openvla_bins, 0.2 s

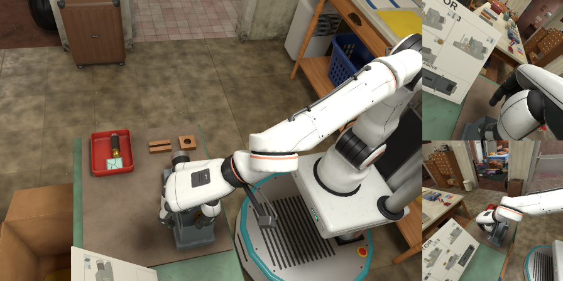R -61 188 758, -17 61 77, -98 -5 -17, 26, tips 24 32 178, 22 97 178, 9 62 105, -14 57 94, -30 55 84. Base. Camera 893, 11 -61 -78

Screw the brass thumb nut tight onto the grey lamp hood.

120 119 134 128 128 128 35 127 130 128 128 128 128 128 128 128 128 128 128 128 128 128 128 128 128
